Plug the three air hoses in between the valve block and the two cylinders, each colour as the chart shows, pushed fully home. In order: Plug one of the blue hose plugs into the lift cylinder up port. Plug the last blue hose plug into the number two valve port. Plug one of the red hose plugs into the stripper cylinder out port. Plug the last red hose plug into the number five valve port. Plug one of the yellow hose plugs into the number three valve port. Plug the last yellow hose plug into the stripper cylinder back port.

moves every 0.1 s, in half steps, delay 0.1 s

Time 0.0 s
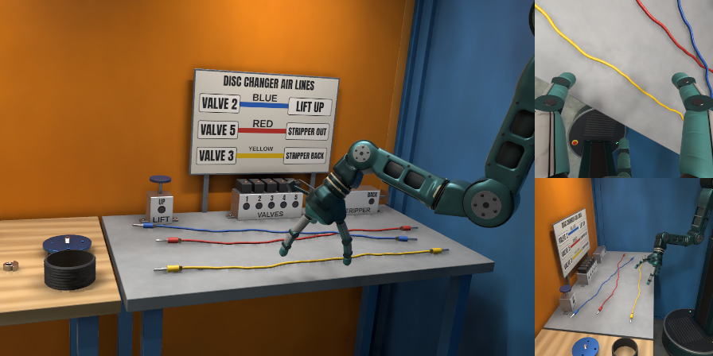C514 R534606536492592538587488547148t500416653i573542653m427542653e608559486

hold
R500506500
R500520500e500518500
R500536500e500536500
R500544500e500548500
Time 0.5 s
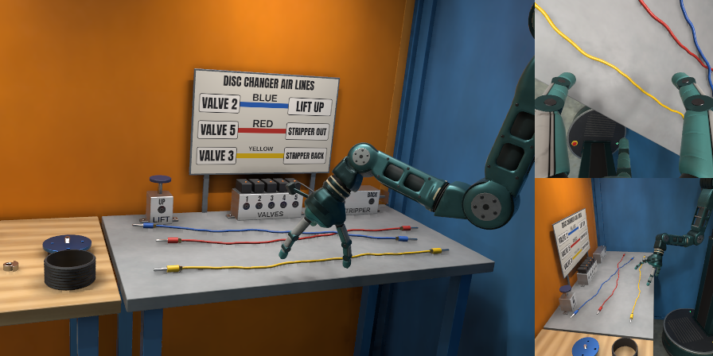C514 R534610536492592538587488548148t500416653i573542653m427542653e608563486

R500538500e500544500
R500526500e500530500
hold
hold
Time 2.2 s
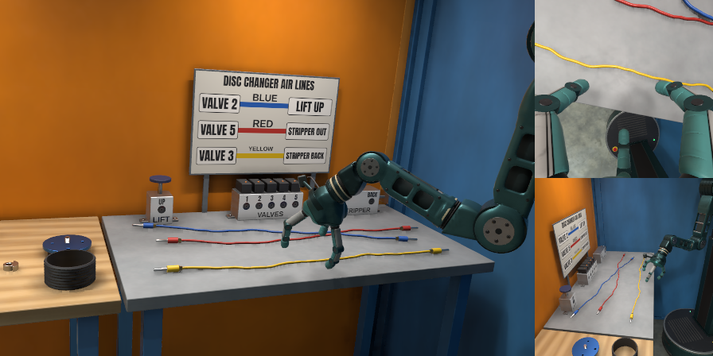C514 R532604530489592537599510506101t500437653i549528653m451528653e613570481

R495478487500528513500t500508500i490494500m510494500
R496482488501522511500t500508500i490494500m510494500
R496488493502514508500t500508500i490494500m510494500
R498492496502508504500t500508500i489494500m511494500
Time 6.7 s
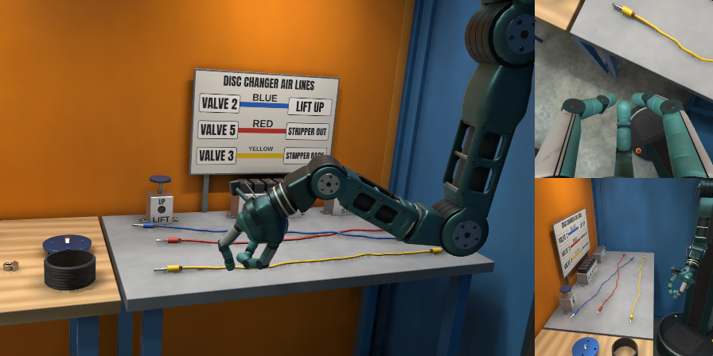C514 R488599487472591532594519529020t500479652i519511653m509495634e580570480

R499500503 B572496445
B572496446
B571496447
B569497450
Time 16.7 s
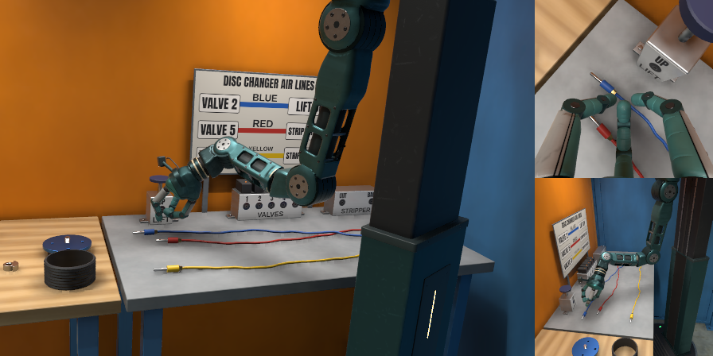C514 R440611579460589523578520559019t500479652i519511652m509495634e525568532

R489498501498460501500
R488498499499458498500
R487498500499458498500
R487498500499460498500
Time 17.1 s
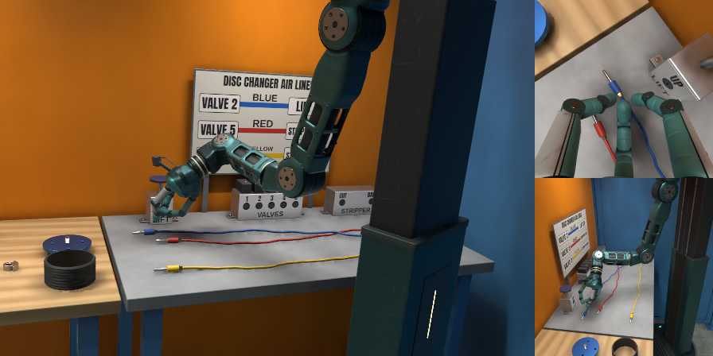C514 R438611578455589510557520579019t500479652i519511652m509495634e519566540

R487498500499460498500
R488498499499460498500
R487498500500460500500
R487498500500462500500
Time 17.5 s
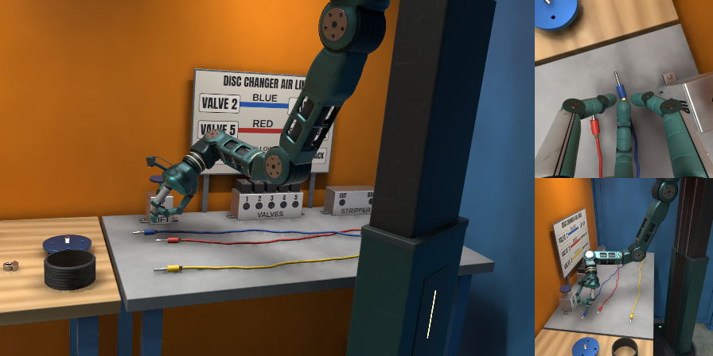C514 R435611578454589497533520592019t500479652i519511652m509495634e511561548

R488498499499466498500
R490498498499474498500
R493498499500482500500
R495498498500488500500
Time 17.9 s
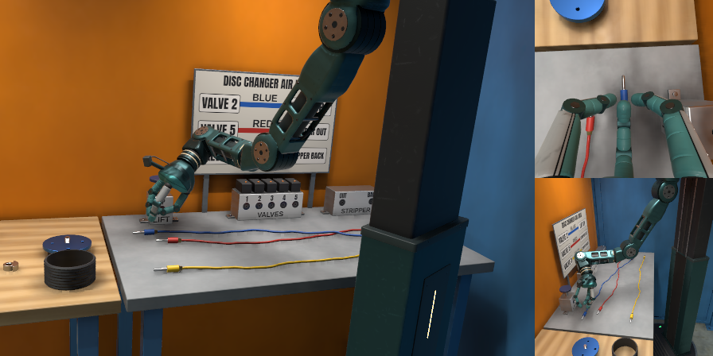C514 R433611577456589487512520597019t500479652i519511652m509495634e505556555

hold
hold
R500500500500498500500
hold
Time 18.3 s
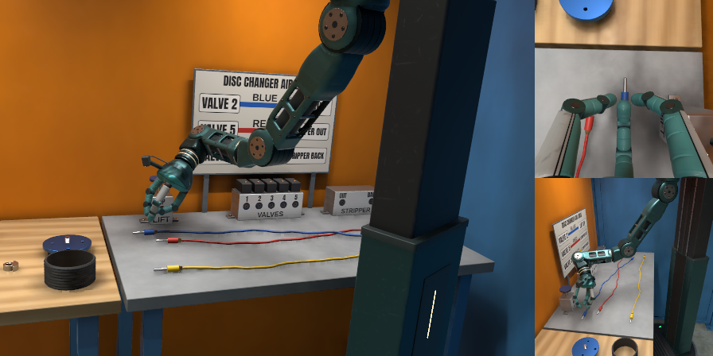C514 R433610577457589485508520598019t500479652i519511652m509495634e504555555

R500500500500500500500
hold
R501504502
R500526504500504500500
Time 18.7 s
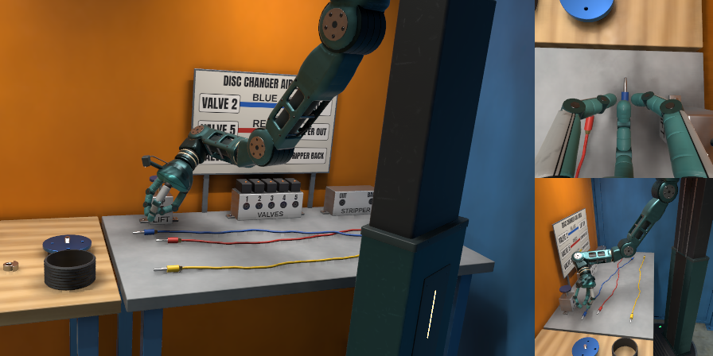C514 R433611577457589485508520598019t500479652i519511652m509495634e504555556

R500546504500508500500
R501548502
R501534502
R501522502
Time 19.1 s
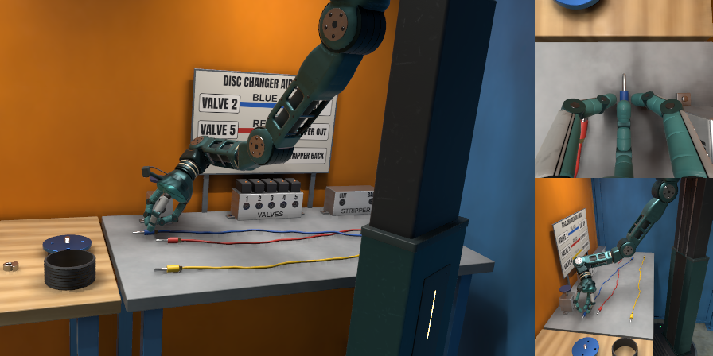C514 R433619578457589486511521597019t500479652i519511652m509495634e503554557

R500514500
R500508500
R500504500
hold
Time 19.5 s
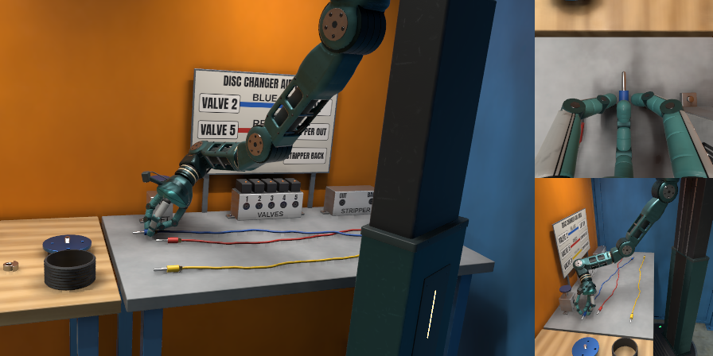C514 R433621578456589486511521597019t500479652i519511652m509495634e503553557

hold
Rt500507500i494496500
hold
Rt500506500
Rt500504500i496498499
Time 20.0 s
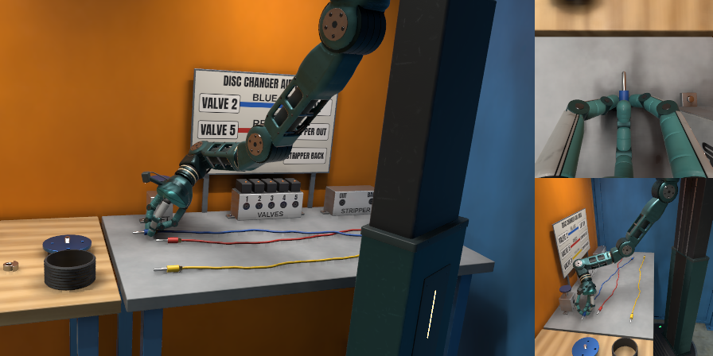C514 R433621578456589486511520597013t500484653i515508653m509495634e503553557

Rt500505500i494497499
Rt500507499i493496498
Rt500508498i491495497
Rt500509496i490494495
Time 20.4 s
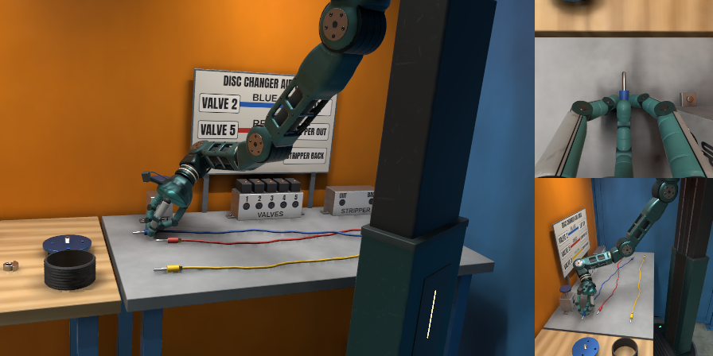C514 R433621578456589486511521597011t500485654i514508654m509495634e503553557

Rt500509495i489493494
Rt500509493i488493492
Rt500509492
hold
